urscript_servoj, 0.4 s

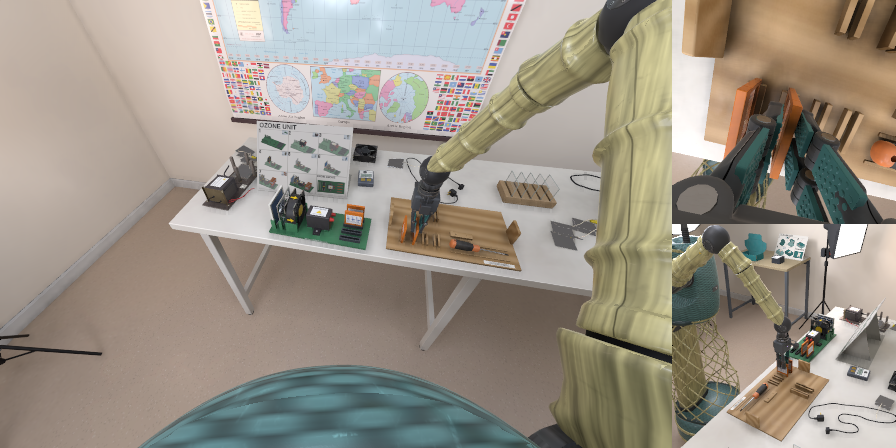R joints 129 20 6 101 -34 -31 34, 746 -330 81, 0 0 -100, -27 -96 0, 14. Torso joints 802. Camera 131 -5 731, 70 -4 -72, -5 -100 0
servoj([2.2429, 0.3427, 0.1016, 1.7607, -0.5958, -0.5479, 0.5900])
rq_move(223)
set_torso([0.802])

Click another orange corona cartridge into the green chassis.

servoj([2.2478, 0.3439, 0.1014, 1.7614, -0.5946, -0.5522, 0.5881])
rq_move(254)
